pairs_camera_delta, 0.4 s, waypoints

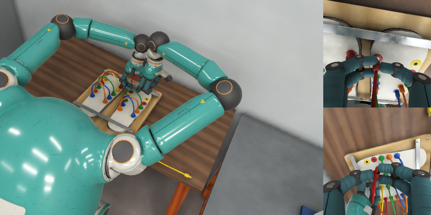R -48 -73 1133, -17 62 76, -60 55 -58, 6, tips 0 -14 130, 12 9 131, -12 8 130. L -135 -78 1257, -25 74 63, 92 39 -9, 2, tips 0 12 129, 12 -7 131, -12 -6 130. Base. Camera 1752, 15 -63 -76

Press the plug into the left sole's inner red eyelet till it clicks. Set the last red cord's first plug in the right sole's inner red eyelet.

R: position x=+0 y=+0 z=+0 rotation rx=+0.0 ry=+0.0 rz=+0.0 grip=-6 thumb thumb_x=+0 thumb_y=+6 thumb_z=-3 index index_x=+0 index_y=-5 index_z=-2 middle middle_x=+0 middle_y=-5 middle_z=-3 | L: position x=-1 y=+9 z=+6 rotation rx=-0.1 ry=+0.0 rz=+0.0 grip=-2 thumb thumb_x=+0 thumb_y=-3 thumb_z=-1 index index_x=+0 index_y=+5 index_z=-3 middle middle_x=+0 middle_y=+3 middle_z=-1 | base forward=+0 left=+0 turn_left=+0.0
